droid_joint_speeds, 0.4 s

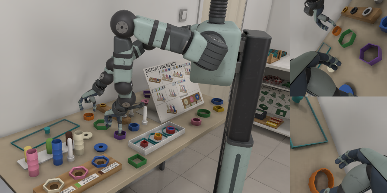R joints 79 10 63 57 35 22 -42, 636 -83 58, 0 2 -100, 100 0 0, 56, tips 12 5 105, 20 73 105, 5 74 105, -8 34 55. L joints 111 8 3 118 -23 33 -51, 427 132 90, -1 0 -100, -82 57 1, 66, tips 13 0 105, 20 -79 105, 5 -79 105, -8 -34 55. Torso joints 805. Base. Camera 106 1165 681, 17 -91 -38, -98 -20 5

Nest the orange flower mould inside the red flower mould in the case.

[-0.02, -0.01, -0.01, -0.03, -0.02, -0.01, -0.01, 0.29, 0.000, 0.000, 0.000, 0.000, 0.005, 0.000, 0.000, 0.004, 0.000, 0.000, 0.000, 0.000, 0.00, 0.00, 0.00, 0.00, 0.00, 0.00, 0.00, 0.18, 0.000, 0.000, 0.000, 0.000, 0.000, 0.000, 0.000, 0.000, 0.000, 0.000, 0.000, 0.000, 0.000, 0.000, 0.000, 0.000]
